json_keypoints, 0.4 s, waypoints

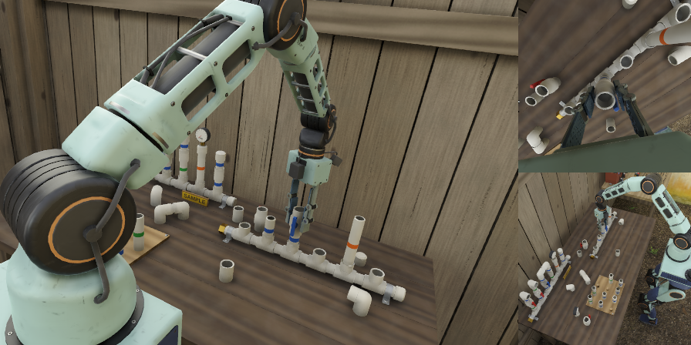R 587 -107 131, -2 0 -100, -43 -90 1, 42. Base. Camera -177 -302 564, 85 36 -37, 43 -89 12
{"arm": {"points": [589.3, -107.0, 250.5, 600.5, -79.3, 130.3, 573.8, -135.1, 130.8]}, "base": [0.0, 0.0, 0.000]}

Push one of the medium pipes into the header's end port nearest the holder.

{"arm": {"points": [588.4, -102.9, 312.7, 602.7, -68.9, 192.3, 569.9, -137.5, 193.1]}}
